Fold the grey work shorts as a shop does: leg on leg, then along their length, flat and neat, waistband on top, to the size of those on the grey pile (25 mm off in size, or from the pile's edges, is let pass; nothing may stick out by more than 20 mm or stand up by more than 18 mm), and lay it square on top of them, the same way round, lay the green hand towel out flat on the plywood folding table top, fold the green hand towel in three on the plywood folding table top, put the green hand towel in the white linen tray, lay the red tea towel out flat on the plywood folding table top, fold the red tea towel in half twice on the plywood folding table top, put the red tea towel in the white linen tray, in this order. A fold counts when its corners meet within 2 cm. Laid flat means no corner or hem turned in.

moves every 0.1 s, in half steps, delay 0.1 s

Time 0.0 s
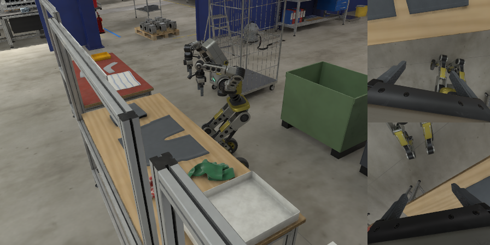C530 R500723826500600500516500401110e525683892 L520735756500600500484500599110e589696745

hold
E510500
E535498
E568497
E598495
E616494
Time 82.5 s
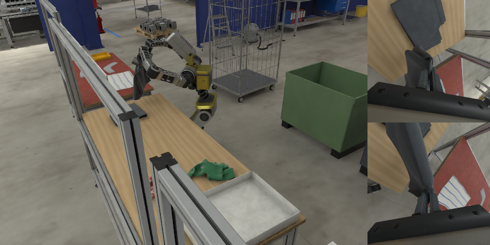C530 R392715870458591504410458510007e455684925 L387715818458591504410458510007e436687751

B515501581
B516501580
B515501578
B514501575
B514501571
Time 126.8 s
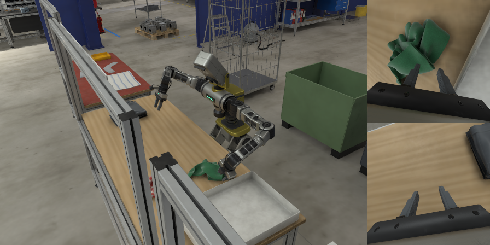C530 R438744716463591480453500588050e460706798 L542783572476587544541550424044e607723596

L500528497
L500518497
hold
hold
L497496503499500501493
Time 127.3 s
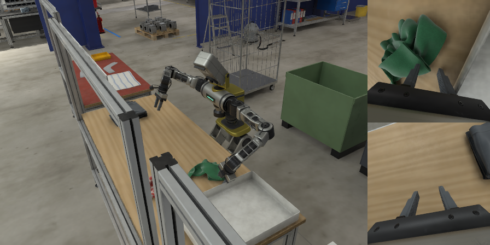C530 R438744716463591480453500588050e460706798 L542788571477587544542550424044e606724595

L497496506499500501486
L497496506
L497496506500500500493
L497496506
L497496506500500500490
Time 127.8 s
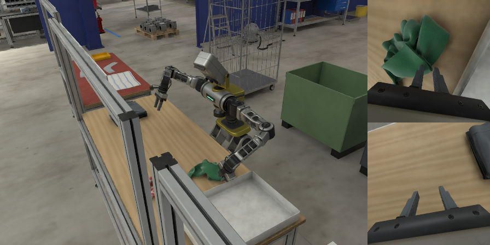C530 R438744716463591480453500588050e460706798 L541787573476587543541549423023e607723595

L497496506500500500490
L497496506500500500496
L497496506
L497496506501500499495
L496496507
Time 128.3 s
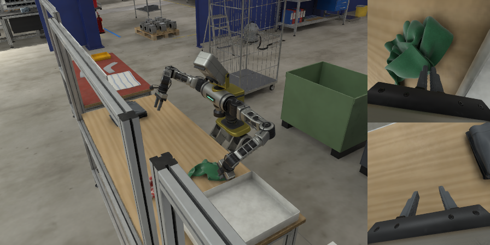C530 R438744716463591480453500588050e460706798 L540786574476587543541549423003e608723596

L495496506
L497498503
hold
hold
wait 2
L499488504496500499500
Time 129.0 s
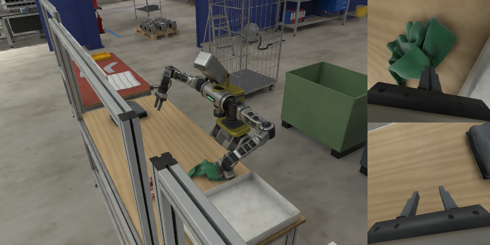C530 R438744716463591480453500588050e460706798 L539785575477587543541549423003e608723596

L496476507494500497500
L495470509493500496500
L496470507493500496500
L497472509493500496500
L496472510493500496500
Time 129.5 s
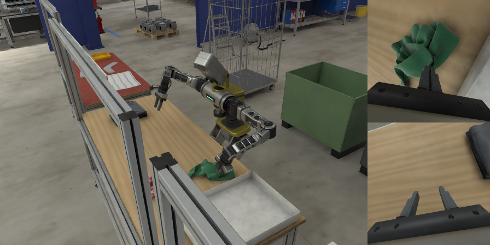C530 R438744716463591480453500589050e460706798 L539779577479590538543543421003e609723597

L495472509493500496500
L496472507493500496500
L499484504
hold
hold
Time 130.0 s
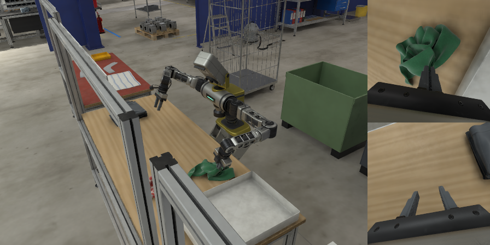C530 R438744716463591480453500588050e460706798 L538773579482593533544538419003e610723597

hold
L496468504492502503500
L493434507485504508500
L492422509483504506500
L490426510485504505500
L485428510483504506500
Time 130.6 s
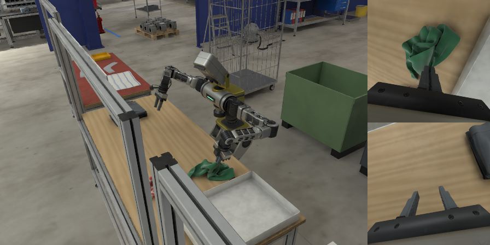C530 R438744716463591480453500589050e460706798 L537761580479594525541532415003e612722598

L483426512483504506500
L482426513485504505500
L482428513486504506500
L482428513486504506500
L481428515486504506500
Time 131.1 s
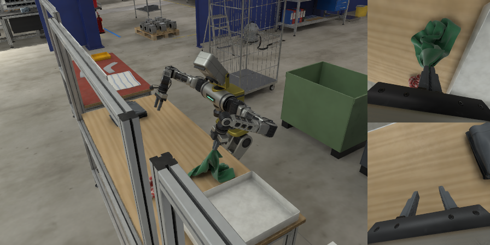C530 R438744716463591480453500589050e460706798 L532741584474596511536520409003e608721596

L478426515486504509500
Re501500501 L476426514489506512500e473476491
L475428515491506513500
L472424515491506516500
L469428515491506516500
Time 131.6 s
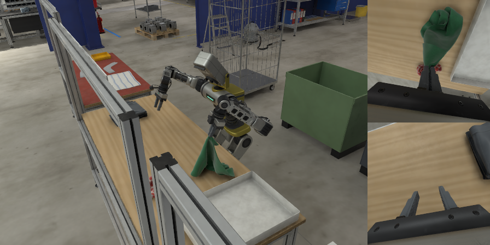C530 R438744716463591480453500588050e460706798 L526721588465594501531513406003e600715593

L467430515492506514500
L467430515492506514500
L465430517492506514500
L464430518491506513500
L461432518491506513500
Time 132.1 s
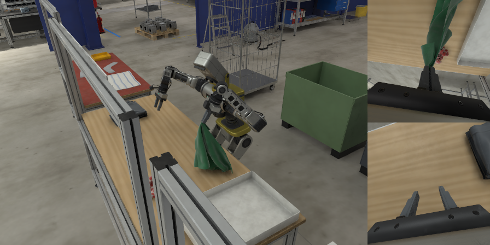C530 R438744716463591480453500589050e461706798 L518703592454589497524509403003e591707592

L461434518492506514500
L460434520492504514500e468462508
L458436521492504514500e471460511
L456436524491506516500
L453440524491508516500
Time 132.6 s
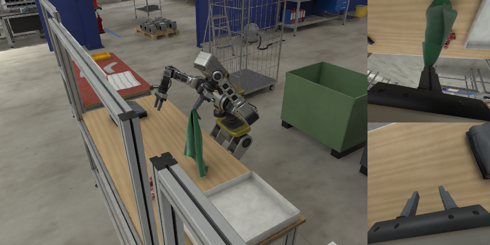C530 R438744716463591480453500589050e460706798 L506682598442581492518504402003e580696593

L451440526493508516500
L450444530496508516500
L449446534496510516500
L448448536499512516500
L448450539499512516500
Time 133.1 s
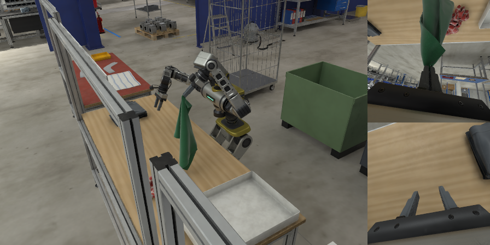C530 R438744716463591480453500589050e460706798 L492666606430571493510500401003e569687598

L448454539499512516500
L446458540499512516500
L442460542501510514500
L442462545501510514500
L444464546499512513500
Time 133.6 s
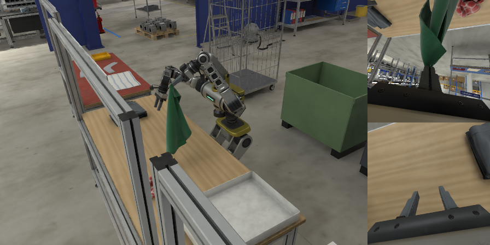C530 R438744716463591480453500589050e460706798 L477654617421561501499501400003e558680604

L444466543499510513500
L442468545501510514500
L445474544501510514500
L467484527500506508500
hold
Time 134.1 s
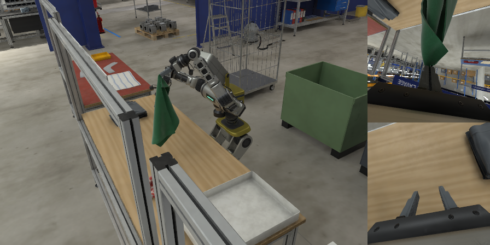C530 R438744716463591480453500589050e460706798 L463645628415552509490500401003e548676612

hold
hold
L499500501
E498490
E491465
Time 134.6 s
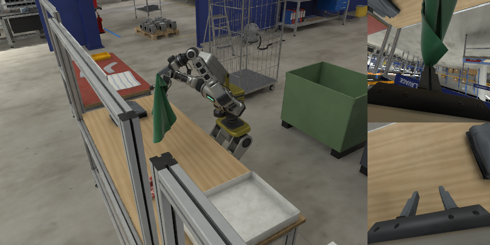C530 R438744716463591480453500588050e460706798 L460644630414550510488500401003e547676612

E484434
E478412
E477408
E481426
E489456
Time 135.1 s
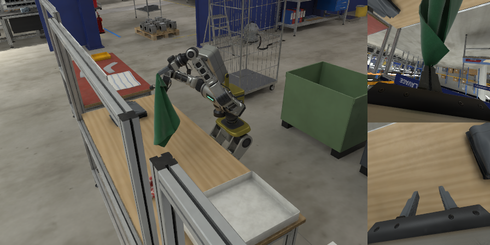C530 R438744716463591480453500588050e460706798 L460644630414550510488500401003e547676612

hold
hold
hold
hold
hold
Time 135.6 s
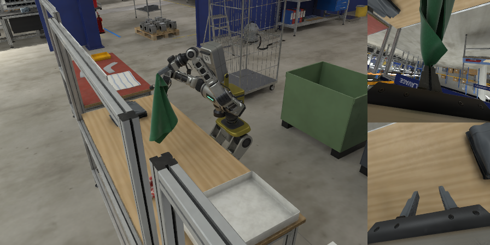C530 R438744716463591480453500589050e461706798 L460644630414550510488500401003e547676612

hold
hold
hold
hold
hold
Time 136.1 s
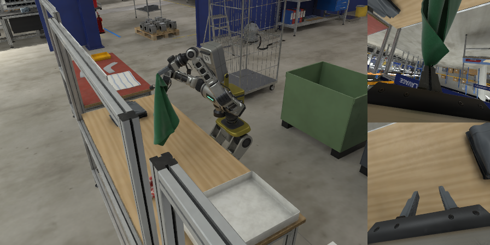C530 R438744716463591480453500588050e460706798 L460644630414550510488500401003e547676612

hold
hold
hold
hold
hold
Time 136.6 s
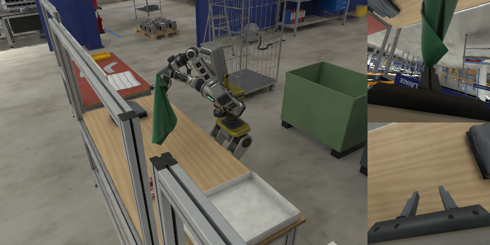C530 R438744716463591480453500588050e460706798 L460644630414550510488500401003e547676612

hold
hold
hold
hold
hold
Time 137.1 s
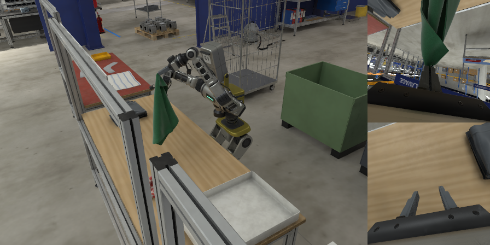C530 R438744716463591480453500588050e460706798 L460644630414550510488500401003e547676612

hold
hold
hold
hold
hold
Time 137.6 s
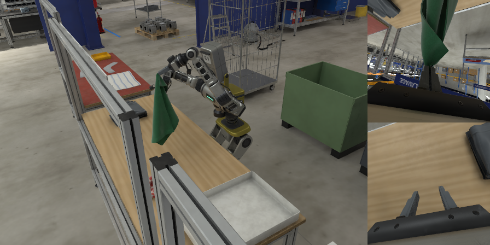C530 R438744716463591480453500588050e460706798 L460644630414550510488500401003e547676612

hold
hold
hold
R509492484490490507500
R516484467481480513500
